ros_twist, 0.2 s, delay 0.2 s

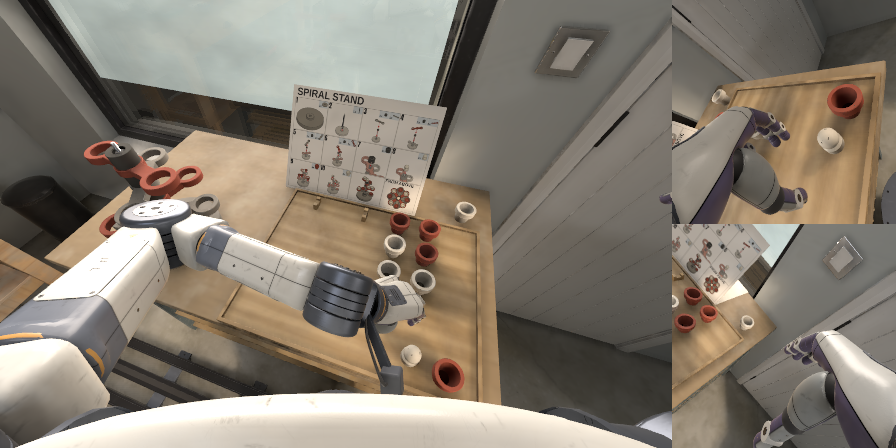R 304 -450 349, 0 0 -100, 100 0 0, 96, tips 15 -12 123, 21 106 124, 4 106 125, -13 107 122, -28 104 102. L 270 -104 102, -2 0 -100, -40 92 1, 62, tips 15 -8 125, 24 -85 126, 6 -85 125, -10 -40 66, -21 -39 59. Base. Head 0 52. Camera 125 0 593, 62 0 -79, 0 -100 0

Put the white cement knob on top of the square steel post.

right_twist: {linear: {x: 0.000, y: 0.000, z: 0.000}, angular: {x: 0.00, y: 0.00, z: 0.00}}
right_gripper: {position: 0.096}
right_thumb: {thumb_x: 0.000, thumb_y: 0.000, thumb_z: 0.000}
right_index: {index_x: 0.000, index_y: 0.000, index_z: 0.000}
right_middle: {middle_x: 0.000, middle_y: 0.000, middle_z: 0.000}
right_ring: {ring_x: 0.000, ring_y: 0.000, ring_z: 0.000}
right_little: {little_x: 0.000, little_y: 0.000, little_z: 0.000}
left_twist: {linear: {x: -0.038, y: -0.053, z: -0.029}, angular: {x: 0.02, y: -0.02, z: -0.04}}
left_gripper: {position: 0.061}
left_thumb: {thumb_x: 0.000, thumb_y: 0.000, thumb_z: 0.000}
left_index: {index_x: 0.000, index_y: 0.000, index_z: 0.000}
left_middle: {middle_x: 0.000, middle_y: 0.000, middle_z: 0.000}
left_ring: {ring_x: 0.000, ring_y: 0.000, ring_z: 0.000}
left_little: {little_x: 0.000, little_y: 0.000, little_z: 0.000}
cmd_vel: {linear: {x: 0.000, y: 0.000}, angular: {z: 0.00}}
head: {pan: 0.00, tilt: 0.00}
